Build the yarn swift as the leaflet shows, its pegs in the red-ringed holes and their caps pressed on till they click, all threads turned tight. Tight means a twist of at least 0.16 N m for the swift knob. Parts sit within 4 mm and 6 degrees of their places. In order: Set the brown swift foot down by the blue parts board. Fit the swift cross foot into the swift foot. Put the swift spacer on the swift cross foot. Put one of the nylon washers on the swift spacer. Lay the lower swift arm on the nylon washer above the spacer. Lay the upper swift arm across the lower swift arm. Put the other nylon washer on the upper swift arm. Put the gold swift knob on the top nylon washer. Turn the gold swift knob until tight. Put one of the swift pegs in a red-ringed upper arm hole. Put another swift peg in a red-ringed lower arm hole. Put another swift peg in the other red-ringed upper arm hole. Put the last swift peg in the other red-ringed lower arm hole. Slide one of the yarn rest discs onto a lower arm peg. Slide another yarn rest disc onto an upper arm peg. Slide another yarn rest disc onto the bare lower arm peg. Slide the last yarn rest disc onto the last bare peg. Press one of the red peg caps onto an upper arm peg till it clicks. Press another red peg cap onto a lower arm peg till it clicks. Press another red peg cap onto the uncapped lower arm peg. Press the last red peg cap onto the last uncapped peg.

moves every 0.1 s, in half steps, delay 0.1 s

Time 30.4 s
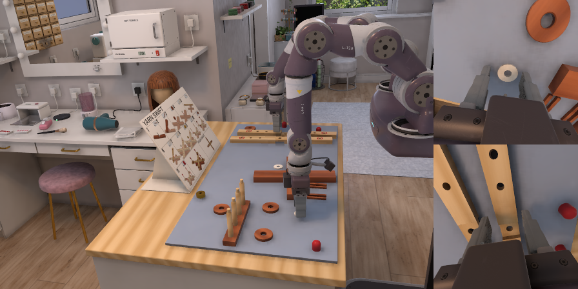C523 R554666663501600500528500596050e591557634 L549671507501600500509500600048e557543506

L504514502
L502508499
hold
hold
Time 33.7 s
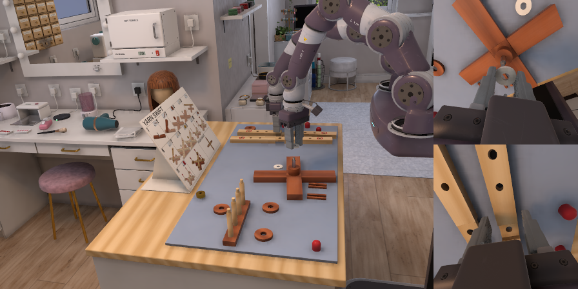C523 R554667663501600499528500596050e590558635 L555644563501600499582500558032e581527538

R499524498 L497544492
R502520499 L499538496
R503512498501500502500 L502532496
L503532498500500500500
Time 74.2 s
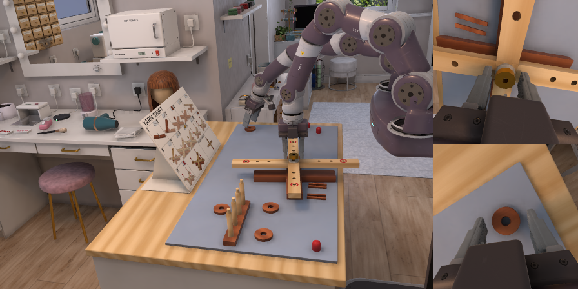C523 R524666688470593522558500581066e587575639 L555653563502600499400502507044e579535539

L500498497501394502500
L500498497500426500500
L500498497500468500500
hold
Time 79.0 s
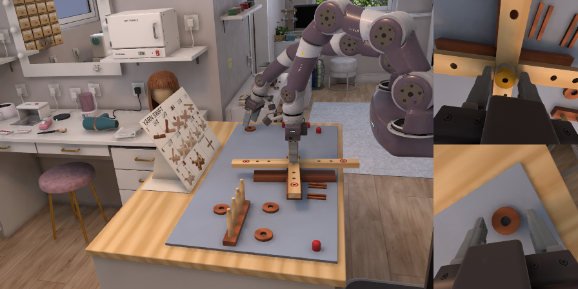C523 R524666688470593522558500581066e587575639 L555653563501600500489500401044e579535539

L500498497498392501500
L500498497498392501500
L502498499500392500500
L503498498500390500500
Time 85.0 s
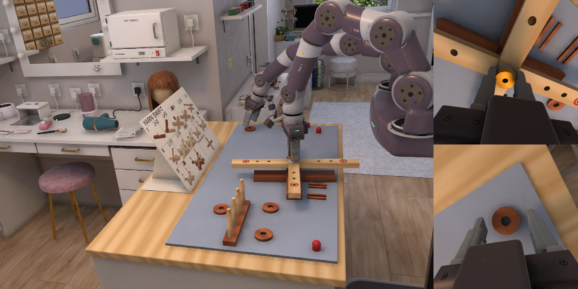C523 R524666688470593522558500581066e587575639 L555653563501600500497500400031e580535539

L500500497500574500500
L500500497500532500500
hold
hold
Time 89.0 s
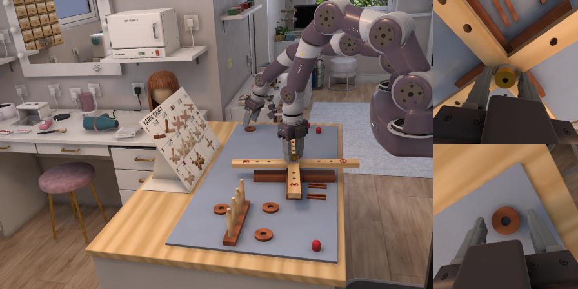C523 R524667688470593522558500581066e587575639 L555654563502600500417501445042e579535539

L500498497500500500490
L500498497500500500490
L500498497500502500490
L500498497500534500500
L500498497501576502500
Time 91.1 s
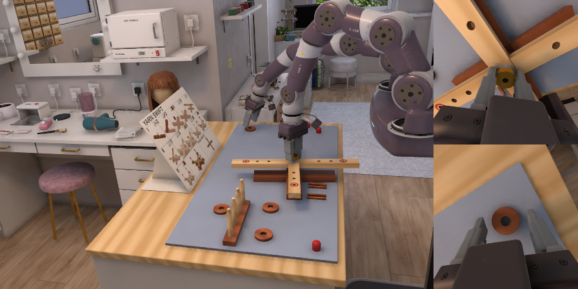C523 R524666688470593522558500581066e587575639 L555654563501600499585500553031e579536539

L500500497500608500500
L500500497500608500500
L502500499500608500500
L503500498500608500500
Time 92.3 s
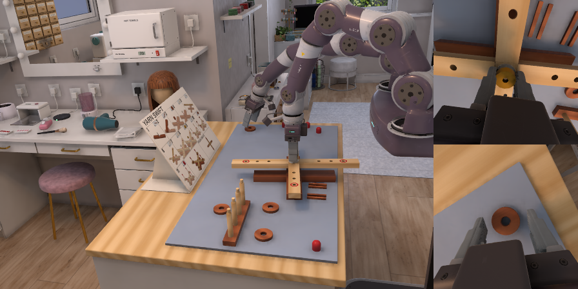C523 R524667688470593522558500581066e587575639 L554654563501600500467500406031e579536539

hold
hold
L500500497500500500513
hold
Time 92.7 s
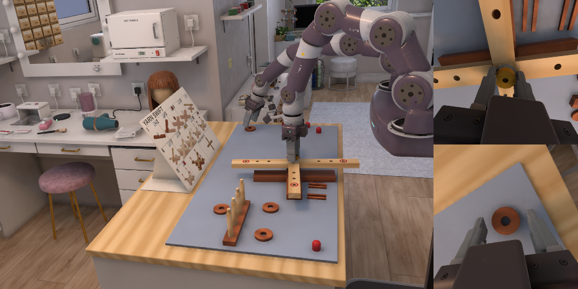C523 R524666688470593522558500581066e587575639 L554654563501600500454500411031e579536539

hold
hold
L503496498500498500500
L503498498500468500500
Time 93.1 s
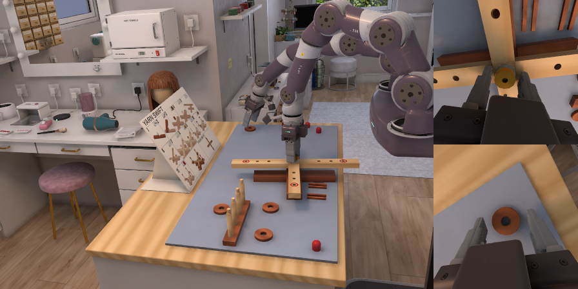C523 R524667688470593522558500581066e587575639 L554654563501600500454500411044e579536539

L502498499500428500500
L502498499500406500500
L500498497500402500500
L500498497500400500500
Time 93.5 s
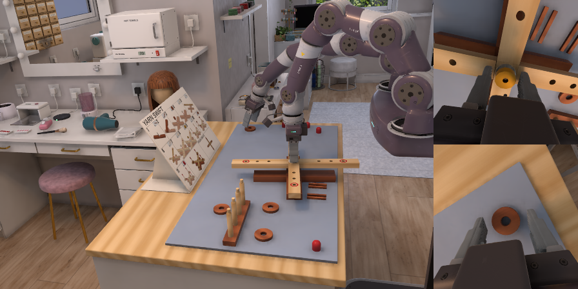C523 R524666688470593522558500581066e587575639 L555654563501600500498500400044e579536539

L500498497500400500500
L503498498498400501500
L503498498498400501500
L502498499500400500500
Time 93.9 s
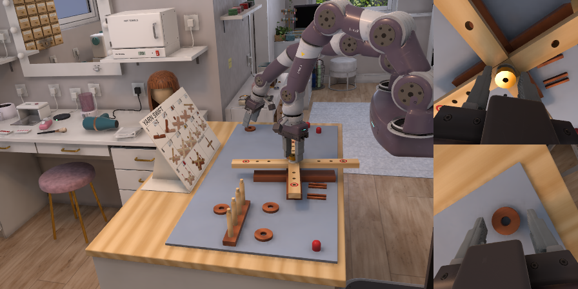C523 R524666688470593522558500581066e587575639 L554654563501600500567499426044e579536539

L500500497500400500500
L500500497500400500500
L500498497500400500500
L503498498500400500500
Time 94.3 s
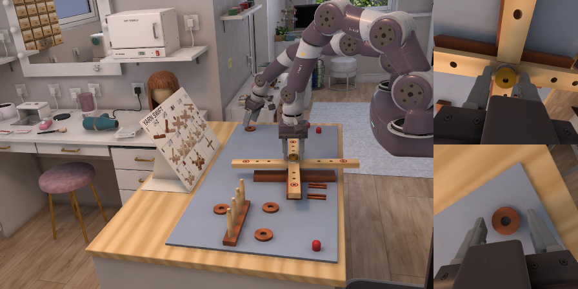C523 R524667688470593522558500581066e587575639 L554654563501600500600499493044e579536539

L503498498500400500500
L500498497500400500500
L500498497500400500500
L502498499500402500500
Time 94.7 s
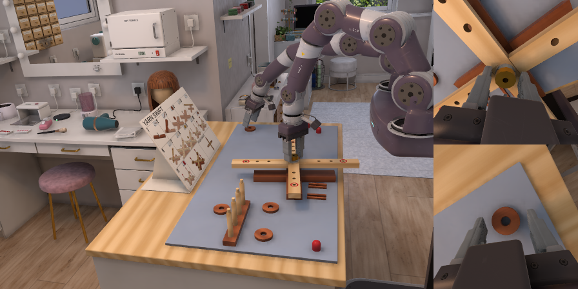C523 R524666688470593522558500581066e587575639 L554654563501600499577500564044e579536539

L503498498500400500500
L503498498500400500500
L500498497500402500500
L500498497500400500500
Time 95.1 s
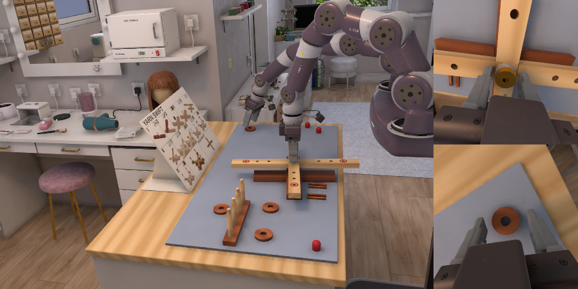C523 R524667688470593522558500581066e587575639 L555654563501600499512501599044e579536539

L502500499500400500500
L502500499500430500500
L500498497500472500500
hold
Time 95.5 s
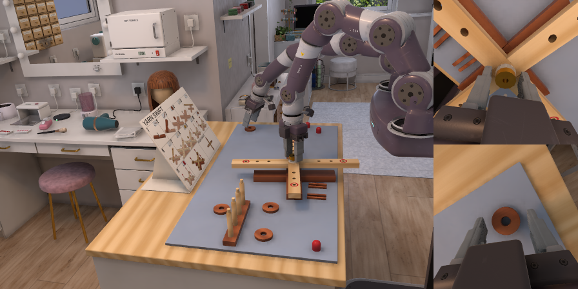C523 R524667688470593522558500581066e587575639 L555654563502600499448502585044e579536539

L502498499501500502460
L502498499501500502460
L503498498500500500490
L502498496500500500490
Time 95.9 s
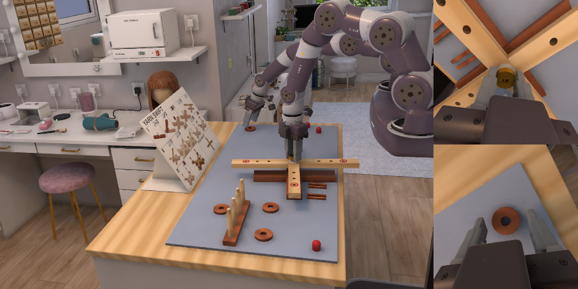C523 R524666688470593522558500581066e587575639 L554654563501600500446501584029e579536539

L500498497500502500490
L500498497500532500500
L500500497500574500500
L502500496500598500500
L502500496502604499500
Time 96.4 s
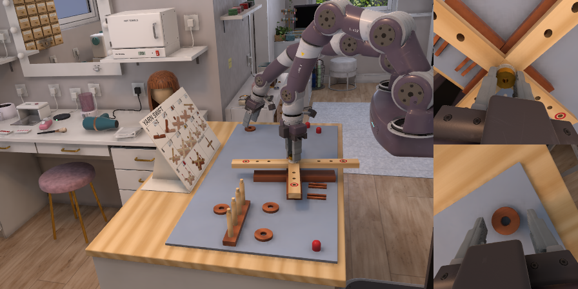C523 R524666688470593522558500581066e587575639 L554654563501600499470501595029e579536539

L502500496502604499500
L502500496500602500500
L502502496500584500500
L502502496502558499500
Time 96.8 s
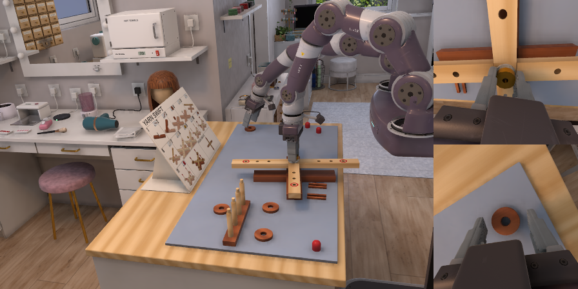C523 R524667689470593522558500581066e587575639 L555654563501600499546500589029e579536539

L502504496502540499500
L502506496500536500500
L502506496500536500500
L502506496502536499500
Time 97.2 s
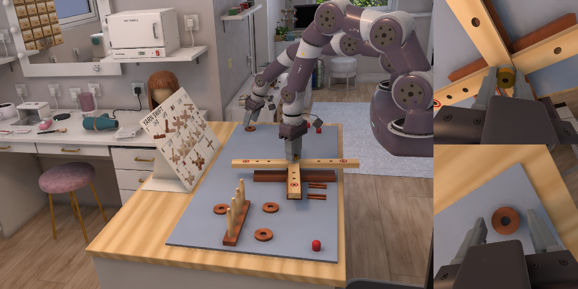C523 R524666688470593522558500581066e587575639 L555654563501600499575500566029e579536539

L502506496500536500500
L502506496500536500500
L502506496502536499500
L502506496500536500500
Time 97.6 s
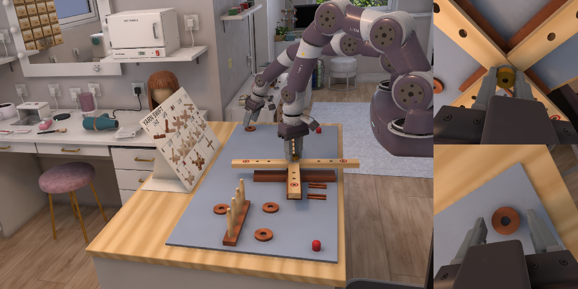C523 R524666688470593522558500581066e587576639 L555654563501600500590500543029e579536539

L502506496500536500500
L502506496499536498500
L502506496500530500500
L500498497500492500500
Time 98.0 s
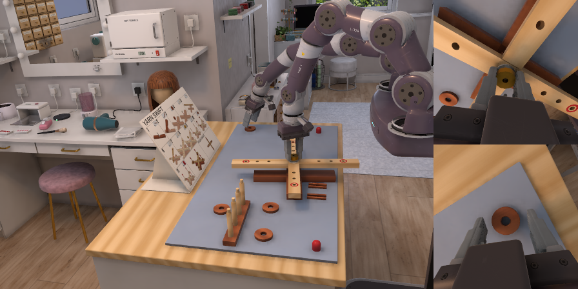C523 R524666688470593522558500581066e587576639 L555654563501600499598499518029e579536539

hold
hold
hold
hold
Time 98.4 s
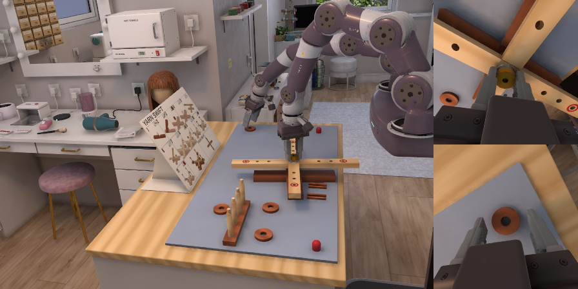C523 R524667688470593522558500581066e587575639 L554654563501600500598499520029e579536539

L500498497500498500514
hold
hold
hold
L502496499
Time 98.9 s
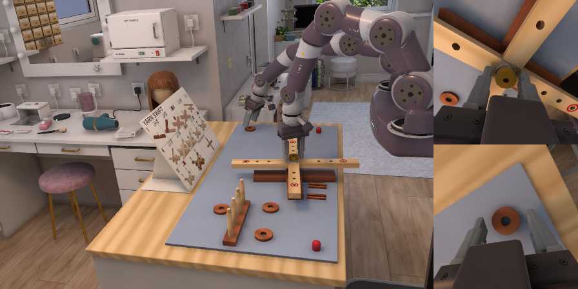C523 R524666688470593522558500581066e587575639 L554654563501600499598499521043e579536539

L503482498
L499468496500498500486
L488458484500494500500
L473456470500488500500
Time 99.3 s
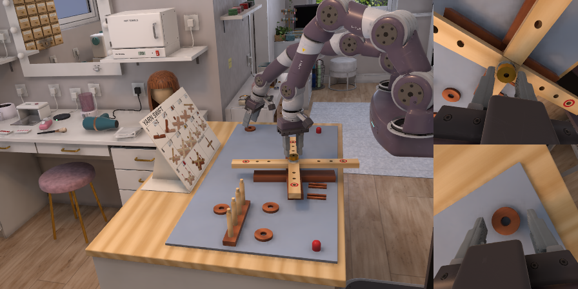C523 R524667688470593522558500581066e587575639 L554649562501600499598499522029e581533538

L451460454500478500500
L435466439500470500500
L426474430500466500500
L423482425498464501500
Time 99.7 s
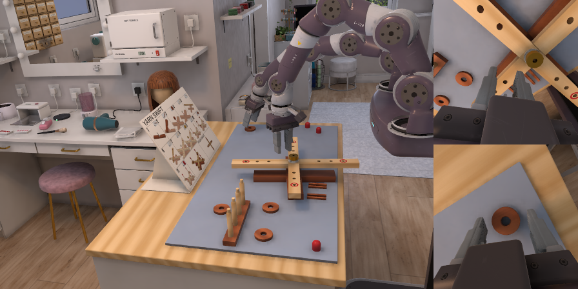C523 R524666688470593522558500581066e587575639 L542641552501600500592499539029e578528529

L421488424498462501500
L420492425498462501500
L421502424498462501500
L423508425498464501500
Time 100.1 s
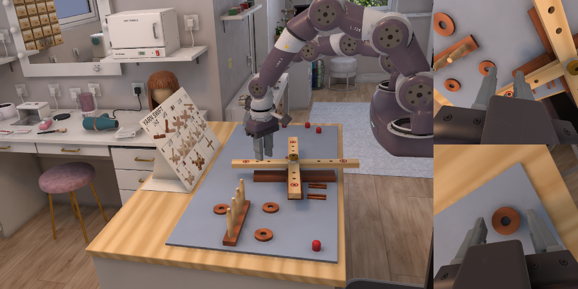C523 R524666688470593522558500581066e587575639 L525639536501600500577499563029e570530520

L429514431498468501500
L438518439498470501500
L455520456498478501500
L471516471500486503500
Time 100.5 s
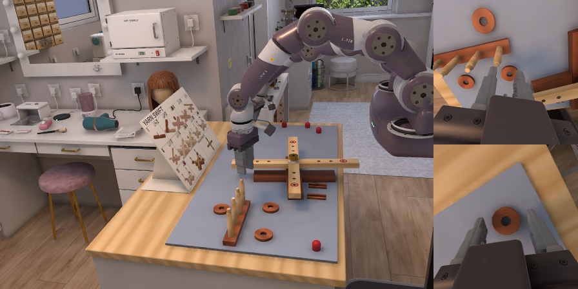C523 R524666688470593522558500581066e587575639 L510642523502600500561499580029e561537512

L487508485
hold
L502498499498500501500
hold
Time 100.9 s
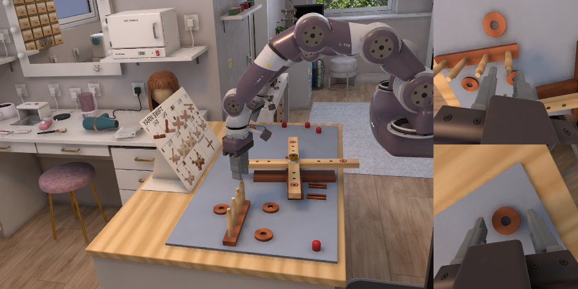C523 R524666688470593522558500581066e587575639 L507644521501600500557499582029e558540510

hold
L504510505
L504522509
L503534508500502500500
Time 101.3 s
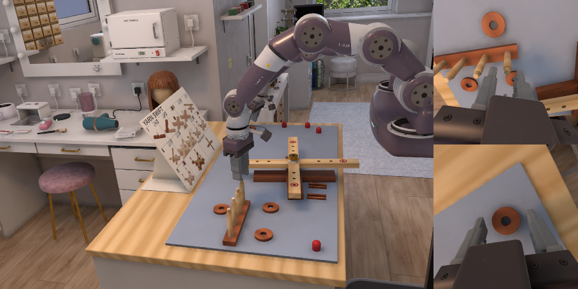C523 R524666688470593522558500581066e587575639 L507646521501600499557500582029e558541511

L504544502
L502546499
L502542499
L503530498
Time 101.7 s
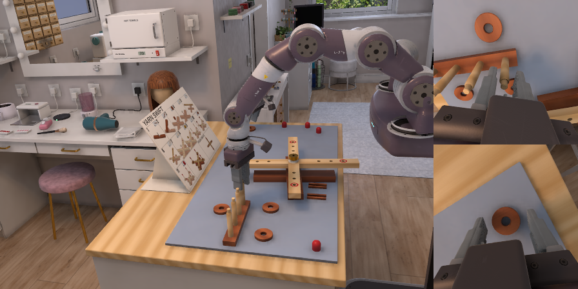C523 R524666688470593522558500581066e587575639 L507655522502600499558500582029e555547512

L502516499
L502506499
hold
hold
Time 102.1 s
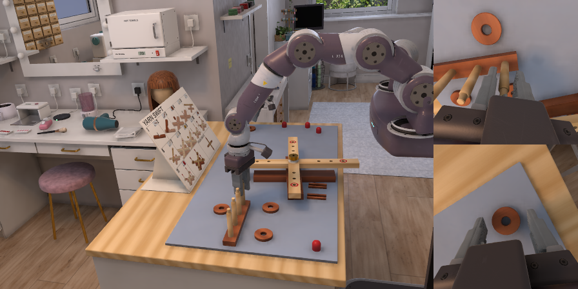C523 R524666688470593522558500581066e587575639 L508659522501600499558500582029e554550512

L502498499501500502471
hold
L502498496500500500500
hold
L502490499
